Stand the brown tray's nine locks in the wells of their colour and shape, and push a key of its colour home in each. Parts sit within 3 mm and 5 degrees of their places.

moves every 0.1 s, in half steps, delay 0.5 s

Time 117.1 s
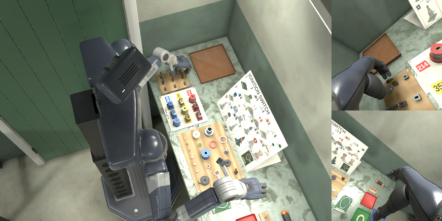C565 R571847334500600500596500530096t515488623i521606624m504606625r487607622l472604602e497847296 L516943523500600500405500468021t515471624i523435625m507435625r490460566l479461560e441905461

Lt500496500i500504500m500504500
Lm500504500
Lt500497500i500504500m500504500
L499500502t500497500i500504500m500504500
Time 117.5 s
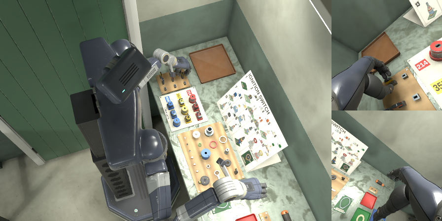C565 R571847334500600500596500530096t515488623i521606624m504606625r487607622l472604602e497847296 L516945522500600500405500469021t515471624i523435625m507435625r490460566l479461559e440905460

Lt500497500i500504500m500504500
Lt500497500i500504500m500504500
L497500500t500497500i500504500m500504500
Lt500497500i500504500m500505500
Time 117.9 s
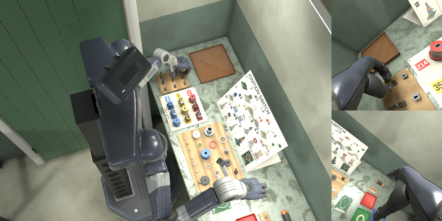C565 R571847334500600500596500530096t515488623i521606624m504606625r487607622l472604602e497847296 L516944522500600500405500469013t515467624i523439625m507439625r490460566l479461559e441905460

Lt500501500i500505500m500502500
Lt500497499i500501499
Lt501491497i499502498m499502498r500500498l500499498
Lt501487496i499503498m499504497r500500497l501500497
